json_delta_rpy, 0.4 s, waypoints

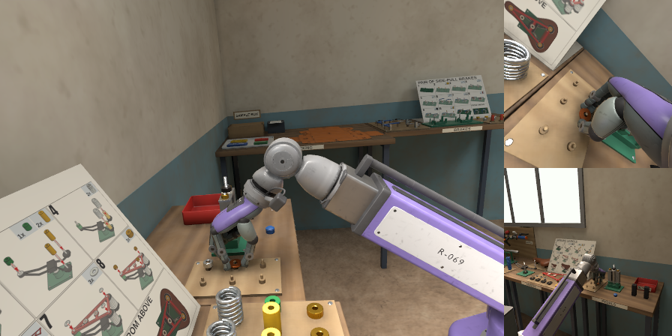R 567 -197 842, 0 0 -100, 96 -29 0, 19, tips 14 28 122, 24 61 123, 6 63 122, -8 29 64, -17 31 57. Base. Camera 632 365 1181, -20 -94 -26, -97 23 -9

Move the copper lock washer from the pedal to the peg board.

{"arm": {"position": {"x": 0.1, "y": 0.0, "z": -0.3}, "rotation": {"roll": 0.1, "pitch": 0.0, "yaw": 0.1}, "grip": 0.18, "thumb": {"thumb_x": 0.0, "thumb_y": 0.4, "thumb_z": 0.0}, "middle": {"middle_x": 0.0, "middle_y": 0.0, "middle_z": 0.1}, "little": {"little_x": 0.7, "little_y": 0.0, "little_z": 1.0}}, "base": {"forward": 0.1, "left": -0.1, "turn_left": 0.0}}
